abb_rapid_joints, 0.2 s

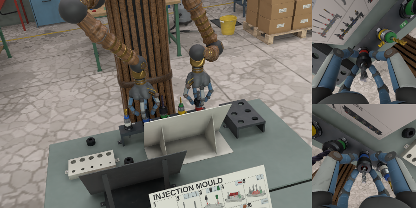R joints 15 101 -145 128 58 -41 -134, 415 -99 981, 0 0 -100, -24 -97 0, 58, tips 0 -39 179, 39 0 179, 0 39 179, -38 0 179. L joints 98 27 -122 132 25 -115 126, 412 203 982, 0 0 -100, -2 -100 0, 50, tips 0 34 179, 36 0 179, 0 -36 179, -35 0 179. Torso joints 559. Base. Camera 1786 -268 1884, -84 14 -53, 23 97 -10
T_ROB_R: MoveAbsJ [15.2,101.4,-145.3,128.2,58.3,-40.8,-134.3], vmax, fine, tool0;
T_ROB_R: g_MoveTo 57.9;
T_ROB_R: Set_thumb [0.0,-39.0,179.2];
T_ROB_R: Set_index [38.9,0.1,179.2];
T_ROB_R: Set_middle [0.0,38.5,178.6];
T_ROB_R: Set_ring [-38.3,0.1,179.2];
T_ROB_L: MoveAbsJ [98.5,26.7,-121.9,131.9,25.0,-114.8,126.1], vmax, fine, tool0;
T_ROB_L: g_MoveTo 50.2;
T_ROB_L: Set_thumb [0.0,34.2,179.2];
T_ROB_L: Set_index [35.8,-0.1,178.5];
T_ROB_L: Set_middle [-0.3,-35.6,178.6];
T_ROB_L: Set_ring [-35.3,-0.3,179.0];
Set_torso [558.9];
Set_base [0.0,0.0,0.0];

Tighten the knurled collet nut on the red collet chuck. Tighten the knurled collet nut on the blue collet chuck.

T_ROB_R: MoveAbsJ [14.8,101.6,-145.7,128.2,58.3,-40.4,-142.5], vmax, fine, tool0;
T_ROB_R: g_MoveTo 48.1;
T_ROB_R: Set_thumb [0.0,-33.0,179.2];
T_ROB_R: Set_index [32.9,0.1,179.2];
T_ROB_R: Set_middle [0.0,34.5,179.6];
T_ROB_R: Set_ring [-32.3,0.1,179.2];
T_ROB_L: MoveAbsJ [96.8,28.1,-121.4,131.9,26.1,-114.0,127.6], vmax, fine, tool0;
T_ROB_L: g_MoveTo 44.9;
T_ROB_L: Set_thumb [0.0,33.2,179.2];
T_ROB_L: Set_index [31.8,-0.1,178.5];
T_ROB_L: Set_middle [-0.3,-31.6,178.6];
T_ROB_L: Set_ring [-30.3,-0.3,179.0];
Set_torso [559.8];
Set_base [0.0,0.1,0.0];
